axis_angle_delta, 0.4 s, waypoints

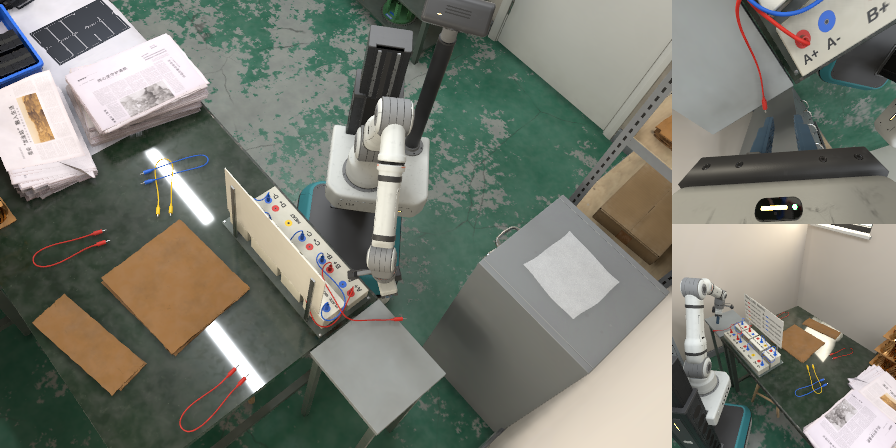R 538 80 140, -7 23 -97, -96 -29 0, 28. Base. Camera 1343 -179 1888, -50 4 -87, -9 99 10

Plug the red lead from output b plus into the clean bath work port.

position: 4.0 5.0 -8.3; rotation: 0.96 0.24 -0.13 30.8
base: 0.0 0.0 0.0
